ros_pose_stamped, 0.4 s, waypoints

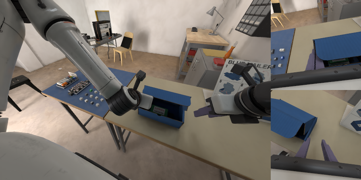R 450 -143 151, 40 12 -91, 33 -94 2, 45. L 476 129 127, 77 1 -64, 0 -100 -1, 2. Base. Camera 147 33 473, 68 29 -67, 40 -92 0
right_pose: {position: {x: 0.4501, y: -0.1434, z: 0.1515}, orientation: {x: -0.963, y: -0.166, z: -0.210, w: 0.026}}
right_gripper: {position: 0.0450}
left_pose: {position: {x: 0.4761, y: 0.1288, z: 0.1266}, orientation: {x: -0.906, y: 0.003, z: -0.423, w: 0.007}}
left_gripper: {position: 0.0017}
base: {forward: 0.0000, left: 0.0000, turn_left: 0.000}

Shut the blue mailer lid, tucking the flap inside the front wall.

right_pose: {position: {x: 0.4652, y: -0.1216, z: 0.2243}, orientation: {x: -0.844, y: -0.516, z: -0.137, w: 0.046}}
left_pose: {position: {x: 0.4761, y: 0.1287, z: 0.1267}, orientation: {x: -0.905, y: 0.002, z: -0.425, w: 0.005}}
left_gripper: {position: 0.0003}
base: {forward: 0.0000, left: -0.0001, turn_left: 0.000}
